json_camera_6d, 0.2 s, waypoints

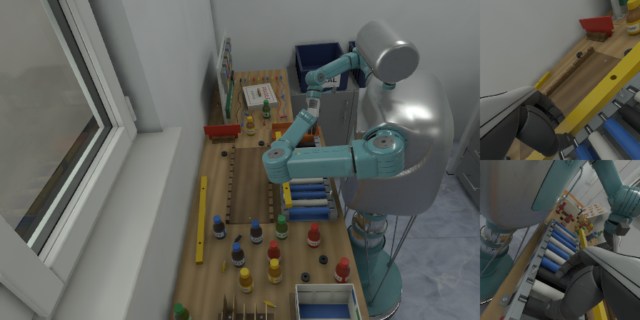R 332 -143 1460, 9 75 66, -31 65 -70, 40, tips 15 19 124, 21 74 125, 4 74 125. L 178 1 1357, 19 75 63, 98 -11 -15, 18, tips 15 -30 124, 19 -63 125, 3 -63 126. Base. Camera 1013, -9 -75 -65
{"right": {"position": [0.332, -0.143, 1.460], "rotation": [0.947, 0.135, -0.290, -0.306, 0.648, -0.697], "gripper": 0.040, "thumb": [0.015, 0.019, 0.124], "index": [0.021, 0.074, 0.125], "middle": [0.004, 0.074, 0.125]}, "left": {"position": [0.178, 0.001, 1.357], "rotation": [0.043, -0.651, 0.758, 0.982, -0.113, -0.153], "gripper": 0.018, "thumb": [0.015, -0.030, 0.124], "index": [0.019, -0.063, 0.125], "middle": [0.003, -0.063, 0.126]}, "base": [0.000, 0.000, 0.000]}

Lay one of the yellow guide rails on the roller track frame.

{"right": {"position": [0.333, -0.142, 1.460], "rotation": [0.947, 0.135, -0.290, -0.306, 0.648, -0.698], "gripper": 0.040, "thumb": [0.016, 0.019, 0.124], "index": [0.021, 0.075, 0.125], "middle": [0.004, 0.074, 0.125]}, "left": {"position": [0.178, 0.003, 1.359], "rotation": [0.044, -0.653, 0.756, 0.981, -0.113, -0.155], "gripper": 0.003, "thumb": [0.018, -0.060, 0.111], "index": [0.020, -0.042, 0.117], "middle": [0.004, -0.050, 0.120]}, "base": [0.000, 0.000, 0.000]}
